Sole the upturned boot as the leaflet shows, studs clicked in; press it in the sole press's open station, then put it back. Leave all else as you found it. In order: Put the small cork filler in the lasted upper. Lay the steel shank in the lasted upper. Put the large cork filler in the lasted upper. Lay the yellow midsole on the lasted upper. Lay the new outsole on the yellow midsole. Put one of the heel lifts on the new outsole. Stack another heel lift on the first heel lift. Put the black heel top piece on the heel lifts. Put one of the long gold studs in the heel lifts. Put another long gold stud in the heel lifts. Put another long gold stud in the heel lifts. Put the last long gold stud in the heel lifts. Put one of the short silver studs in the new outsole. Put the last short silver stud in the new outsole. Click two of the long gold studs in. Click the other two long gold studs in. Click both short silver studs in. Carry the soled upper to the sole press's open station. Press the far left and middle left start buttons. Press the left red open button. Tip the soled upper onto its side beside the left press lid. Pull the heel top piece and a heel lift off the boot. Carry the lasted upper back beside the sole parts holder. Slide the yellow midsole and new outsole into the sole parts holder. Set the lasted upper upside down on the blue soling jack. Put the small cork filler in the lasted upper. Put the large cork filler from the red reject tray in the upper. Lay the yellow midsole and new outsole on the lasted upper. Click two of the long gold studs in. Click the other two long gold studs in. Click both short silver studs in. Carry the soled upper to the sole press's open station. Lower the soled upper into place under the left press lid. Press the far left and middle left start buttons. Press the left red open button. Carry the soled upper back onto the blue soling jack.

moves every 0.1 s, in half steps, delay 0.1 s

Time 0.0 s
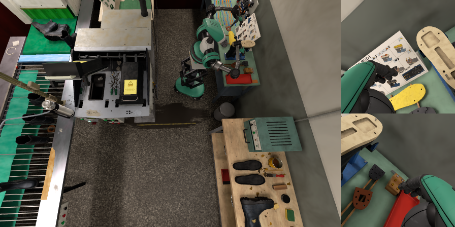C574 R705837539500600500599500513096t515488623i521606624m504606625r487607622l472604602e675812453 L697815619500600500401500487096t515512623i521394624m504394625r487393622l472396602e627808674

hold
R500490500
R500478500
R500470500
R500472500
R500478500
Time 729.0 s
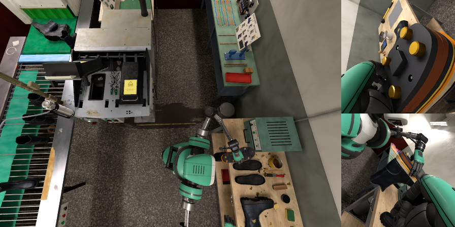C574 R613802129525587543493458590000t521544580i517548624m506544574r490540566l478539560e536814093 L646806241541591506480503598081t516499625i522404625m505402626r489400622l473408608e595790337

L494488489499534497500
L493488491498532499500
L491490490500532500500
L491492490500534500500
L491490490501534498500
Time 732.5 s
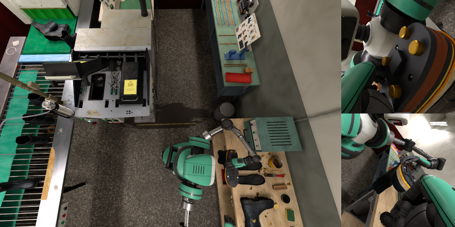C574 R613802128525587543493458590000t521544580i517548624m506544574r490540566l478539560e536814093 L635806223493591458599503489081t518499625i522403625m505402626r489400622l473408608e627785307

hold
B500501500
B500503500
R497498501 B499507500
B498510500
R499496504500500500500 B498513499
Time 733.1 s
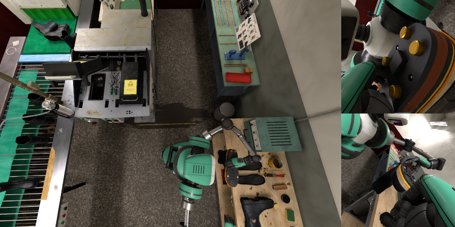C574 R613803130525587543493457590000t521544580i517548624m506544574r490540566l478539560e536814094 L635806224493591459599503489081t517499625i522404625m505402626r489400622l473408608e628785309

B498516499
R497498501 B498519499
B497522500
B497525500
B497528499
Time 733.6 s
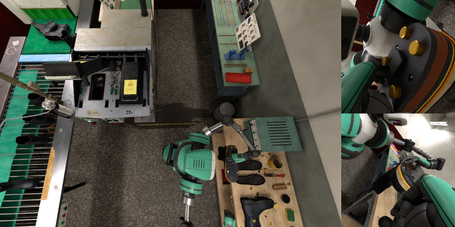C574 R614802139525587543494457590000t521544580i517548624m506544574r490540566l478539560e537814103 L636807233493591459599503489081t517499625i522404625m505402626r489400622l473408608e629785317

R496498505 B496531499
B496534499
B495536499
B495539498
B495541499
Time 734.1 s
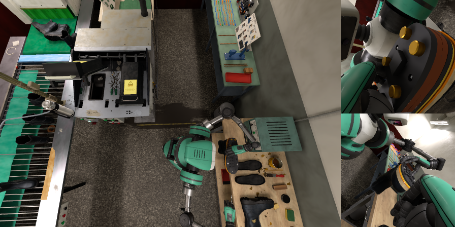C574 R615802158525587543494457590000t521544580i517548624m506544574r490540566l478539560e538814124 L638807252493591459599503489081t517499625i522404625m505402626r489400622l473408608e631785337

B495544499
B494546499
B494549498
B494551498
B493553498
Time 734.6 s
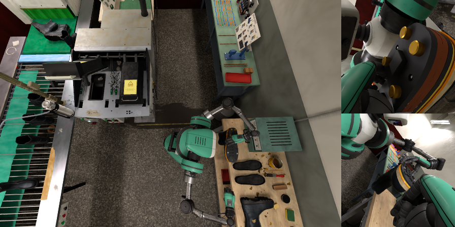C574 R618802182525587543494457590000t521544580i517548624m506544574r490540566l478539560e540814148 L641806276492591459599503488081t517499625i522404625m505402626r489400622l473408608e635785361

B493554499
B493556499
B493558498
B492560498
B492562498
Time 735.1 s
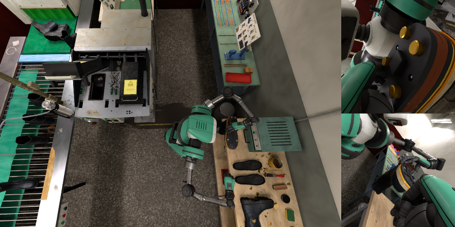C574 R620803208525587543495457590000t521544580i517548624m506544574r490540566l478539560e542814171 L644806302492591459599503488081t517499625i522404625m505402626r489400622l473408608e638785384

B492563498
B492564498
B492565498
B492566498
B492567498
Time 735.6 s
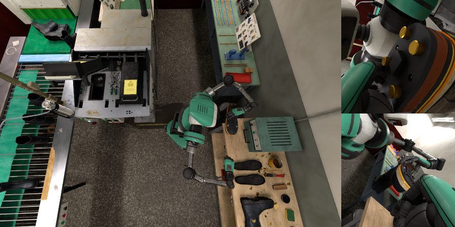C574 R624802240526587542496457590000t521544580i517548624m506544574r490540566l478539560e546814204 L648806334492591459599503487081t517499625i522404625m505402626r489400622l473408608e642785416

B492567498
B492568498
B491568498
B491569498
B491569498
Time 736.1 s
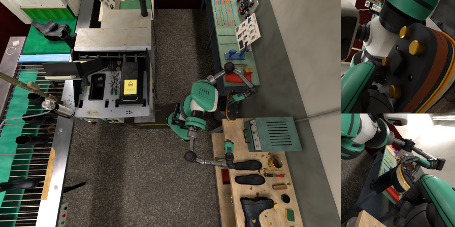C574 R628802275526587542496457590000t521544580i517548624m506544574r490540566l478539560e549814238 L653807368492591459599503486081t517499625i522404625m505402626r489400622l473408608e647785450

B492569498
B492568498
B492568498
B491567498
Lr499506501 B491567498
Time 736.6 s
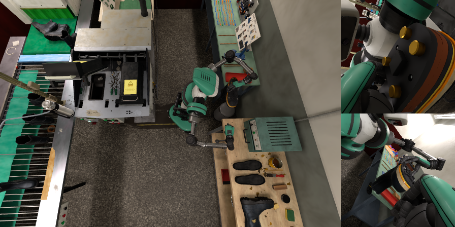C574 R632802310526587542497457590000t521544580i517548624m506544574r490540566l478539560e553814274 L658807403491591459599503486081t517499625i522404625m505402626r489400622l473408608e653785485

B492566498
B492566498
B492564498
B492563498
B493562498
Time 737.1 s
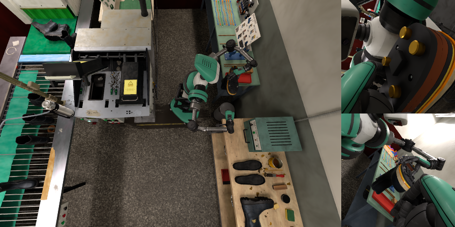C574 R636802343527587542497457590000t521544580i517548624m506544574r490540566l478539560e557814308 L663807436491591459599503485081t517499625i522403625m505402626r489400622l473408608e658785518

B493561498
B493559498
B493557498
B493555498
B493553499
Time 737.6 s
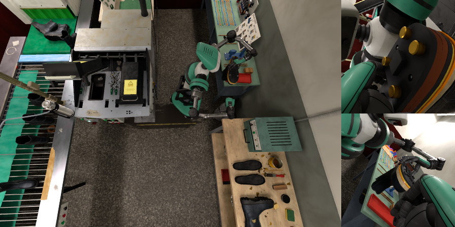C574 R641802373527587541498457590000t521544580i517548624m506544574r490540566l478539560e561814339 L668806466491591459599503484081t517499625i522403625m505402626r489400622l473408608e664785548

B493551499
B494549499
B494547498
B494545498
B495543499
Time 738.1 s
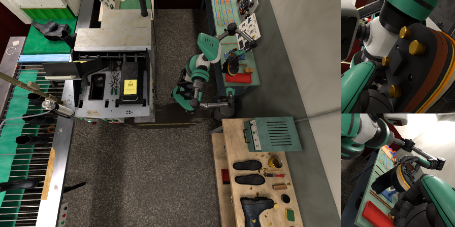C574 R644802398527587541499457590000t521544580i517548624m506544574r490540566l478539560e565814365 L672806491491591459599503484081t517499625i522403625m505402626r489400622l473408608e669785574

B495540499
B495537499
B496534499
B496532499
B496529499
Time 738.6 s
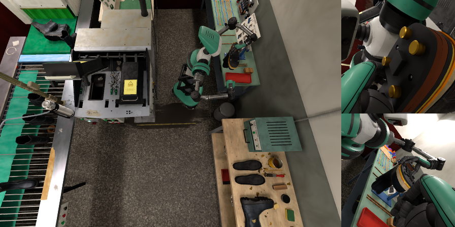C574 R647802417527587541499457590000t521544580i517548624m506544574r490540566l478539560e568814385 L675806510490591459599503483081t517499625i522403625m505402626r489400622l473408608e672785593

B497526499
B498523499
B498520499
B497517500
B498514500
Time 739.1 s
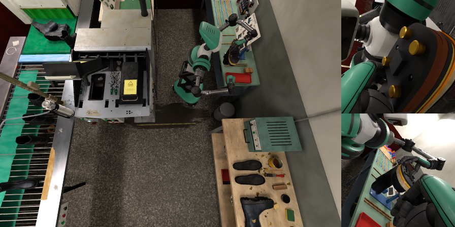C574 R649802429527587541499457590000t521544580i517548624m506544574r490540566l478539560e569814398 L677807522490591459598503483081t517499625i522403625m505402626r489400622l473408608e675785606

B498511500
B499508499
hold
hold
hold
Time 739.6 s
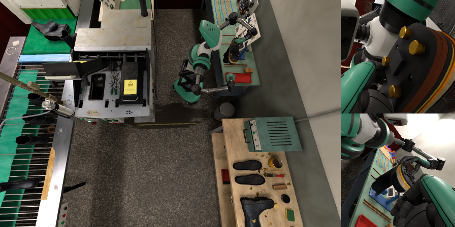C574 R649802434528587541499458591000t521544580i517548624m506544574r490540566l478539560e570814403 L678806527490591459598503483081t517499625i522403625m505402626r489400622l473408608e676785611

hold
hold
hold
Lt498445488m499518499r501506501
hold
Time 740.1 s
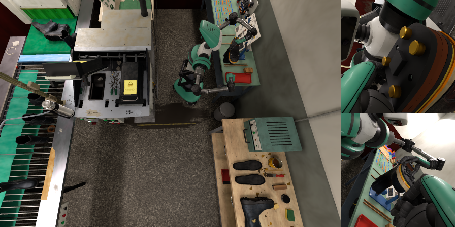C574 R649802433528587541499457590000t521544580i517548624m506544574r490540566l478539560e570814403 L678806526490591459598503483081t517499625i522403625m505402626r489400622l473408608e676785611

hold
hold
hold
L507492516500490500500
L517496528500482500500
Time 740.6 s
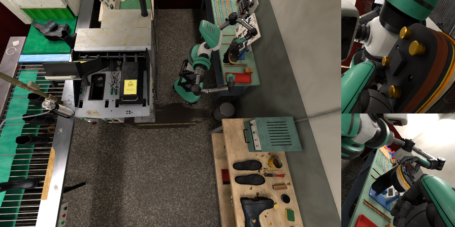C574 R649802433528587541499457590000t521544580i517548624m506544574r490540566l478539560e570814403 L678806526490591459599503483081t516498625i522403625m505402626r489400622l473408608e676785611

L524498537498476499500
L524496537498474499500
L525496536500474500500
L523496535500474500500t501445489
L525498536500474500500
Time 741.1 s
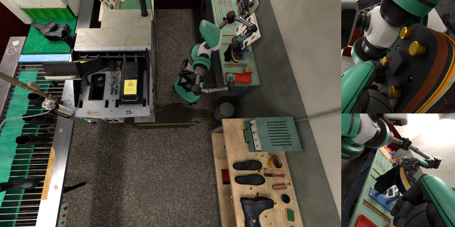C574 R649802433528587541499457590000t521544580i517548624m506544574r490540566l478539560e570814403 L685808534500591458600503505081t516498625i522403625m505402626r489400622l473408608e672788620

L525498536500474500500
L525498536500474500500
L523496535498474499500
L522496537499474497500
L523496535501474498500
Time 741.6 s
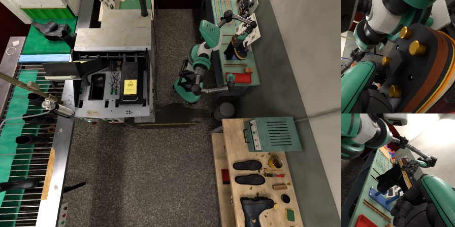C574 R649802433528587541499457590000t521544580i517548624m506544574r490540566l478539560e570814403 L692810543510590458596503528081t517499625i522403625m505402626r489400622l473408608e667792629

L523496535500474500500
L523498535500474500500
L523498535500474500500
L521496534498474499500
L521496534498474499500
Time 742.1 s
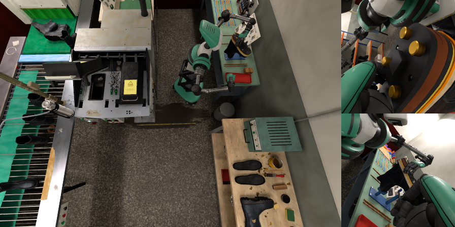C574 R649802433528587541499457590000t521544580i517548624m506544574r490540566l478539560e570814403 L700812552519590462587502549081t517499625i522403625m505402626r489400622l473408608e661797635

L521496534501474498500
L523496533501474498500
L523496533501474498500
L523496533498474499500r499505500
L521498534498476499500
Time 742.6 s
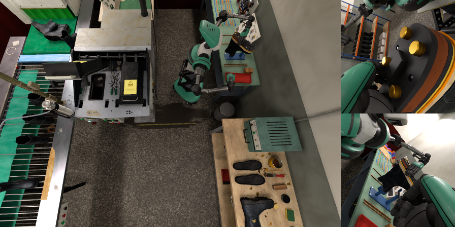C574 R649802433528587541499457590000t521544580i517548624m506544574r490540566l478539560e570814403 L707814560529590467573502568081t517499625i522403625m505402626r489400622l473408608e656801640

L521498534500474500500
L522496532501474498500r500507501
L522494532501474498500
L522496532498474499500
L522496532498474499500
